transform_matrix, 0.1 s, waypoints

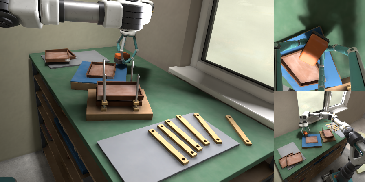R 452 -626 879, 2 9 -100, -87 -49 -6, 36, tips 0 -43 198, 6 14 195, -7 14 195. Base. Camera -730 -481 1290, 88 -17 -44, -15 -98 8
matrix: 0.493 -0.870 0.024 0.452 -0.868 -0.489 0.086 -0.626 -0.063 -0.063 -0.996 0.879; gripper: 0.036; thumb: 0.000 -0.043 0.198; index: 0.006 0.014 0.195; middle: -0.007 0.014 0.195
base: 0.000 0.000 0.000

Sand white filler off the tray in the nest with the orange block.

matrix: 0.595 -0.804 0.006 0.477 -0.802 -0.593 0.078 -0.600 -0.059 -0.051 -0.997 0.881; gripper: 0.022; thumb: 0.000 -0.005 0.189; index: 0.006 -0.013 0.189; middle: -0.009 -0.011 0.191
